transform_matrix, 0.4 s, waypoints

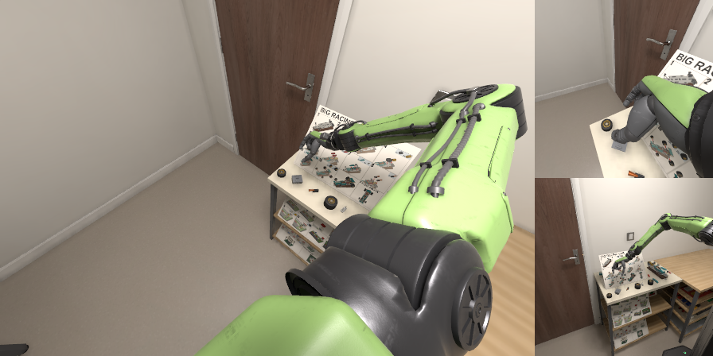R 467 -506 192, 28 41 -87, 82 -57 0, 36, tips 15 11 124, 15 82 125, 6 43 74, -10 40 66. Base. Head -38 52. Camera 109 -47 753, 48 -38 -79, -61 -79 0
matrix: 0.491 0.825 0.281 0.467 0.717 -0.565 0.407 -0.506 0.494 0.002 -0.869 0.192; gripper: 0.036; thumb: 0.015 0.011 0.124; index: 0.015 0.082 0.125; middle: 0.006 0.043 0.074; ring: -0.010 0.040 0.066
base: 0.000 0.000 0.000
head: -0.662 0.909

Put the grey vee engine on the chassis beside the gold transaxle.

matrix: 0.485 0.828 0.282 0.469 0.718 -0.561 0.413 -0.507 0.500 0.003 -0.866 0.089; gripper: 0.037; middle: 0.006 0.043 0.075; ring: -0.010 0.040 0.067
